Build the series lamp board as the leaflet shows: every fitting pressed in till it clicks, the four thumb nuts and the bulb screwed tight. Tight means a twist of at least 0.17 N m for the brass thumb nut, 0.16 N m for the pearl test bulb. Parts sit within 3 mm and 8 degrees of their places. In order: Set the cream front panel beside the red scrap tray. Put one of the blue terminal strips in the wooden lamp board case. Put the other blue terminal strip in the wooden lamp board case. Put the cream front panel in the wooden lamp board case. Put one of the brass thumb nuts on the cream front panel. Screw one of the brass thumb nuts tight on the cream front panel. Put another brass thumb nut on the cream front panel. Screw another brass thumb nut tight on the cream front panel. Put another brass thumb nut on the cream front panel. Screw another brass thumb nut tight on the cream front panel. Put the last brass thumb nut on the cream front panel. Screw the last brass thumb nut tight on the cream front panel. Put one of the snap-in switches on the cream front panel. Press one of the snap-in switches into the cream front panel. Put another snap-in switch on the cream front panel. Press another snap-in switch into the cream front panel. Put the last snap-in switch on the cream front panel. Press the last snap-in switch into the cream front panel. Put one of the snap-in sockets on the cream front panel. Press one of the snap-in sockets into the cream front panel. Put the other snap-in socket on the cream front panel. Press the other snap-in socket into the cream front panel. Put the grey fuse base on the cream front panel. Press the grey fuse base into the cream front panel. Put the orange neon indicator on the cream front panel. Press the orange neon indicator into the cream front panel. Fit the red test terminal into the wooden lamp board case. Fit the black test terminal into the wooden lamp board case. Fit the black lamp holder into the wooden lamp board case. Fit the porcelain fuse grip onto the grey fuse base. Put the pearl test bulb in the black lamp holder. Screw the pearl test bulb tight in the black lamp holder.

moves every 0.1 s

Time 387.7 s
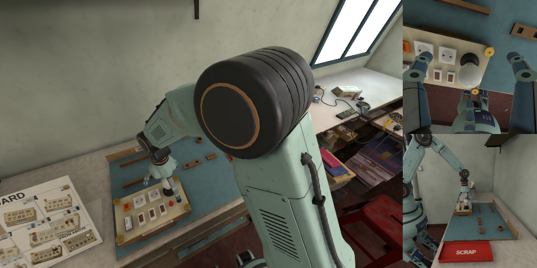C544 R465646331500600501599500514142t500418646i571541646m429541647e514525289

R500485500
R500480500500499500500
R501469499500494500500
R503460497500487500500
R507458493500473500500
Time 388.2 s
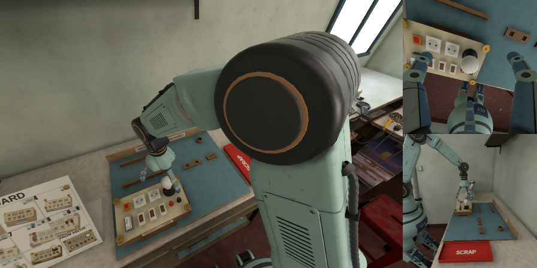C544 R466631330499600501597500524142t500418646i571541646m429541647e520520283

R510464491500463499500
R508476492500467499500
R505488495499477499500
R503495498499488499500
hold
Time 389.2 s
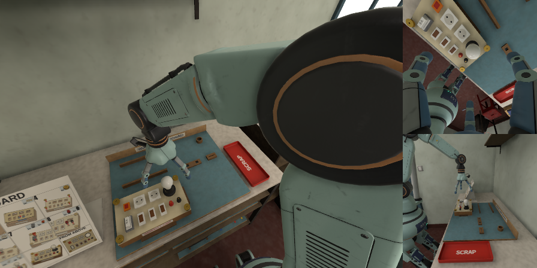C544 R469620327500600500574500568142t500418646i571541646m429541647e526516277

hold
hold
hold
hold
hold
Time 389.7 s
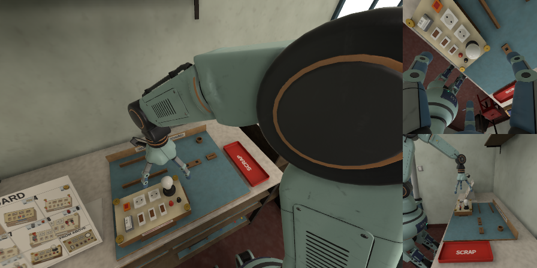C544 R469620327500600500574500568142t500418646i571541646m429541647e526516277

done
